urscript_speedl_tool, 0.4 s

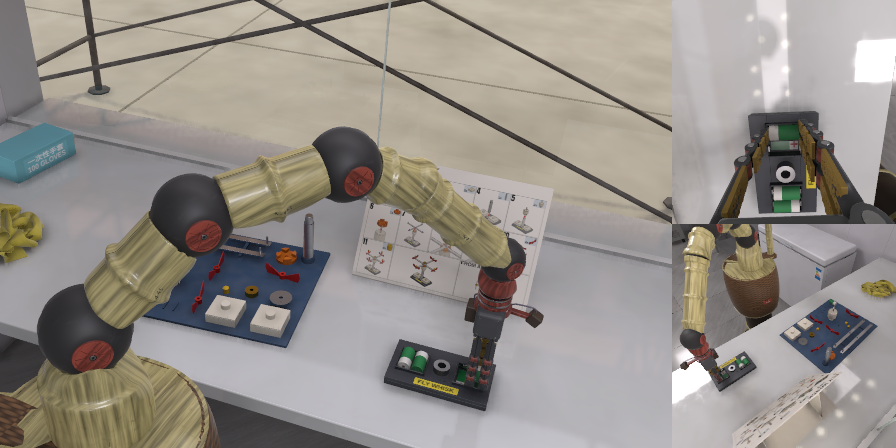R 335 1044 1060, 0 100 0, -33 1 -94, 48. Base. Camera 1094, 2 55 83, 100 -4 0

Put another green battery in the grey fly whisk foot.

speedl(in_tool([0.000, 0.000, 0.000, 0.00, 0.00, 0.00]), a=5)
rq_move(142)
set_base([0.000, 0.000, 0.000])
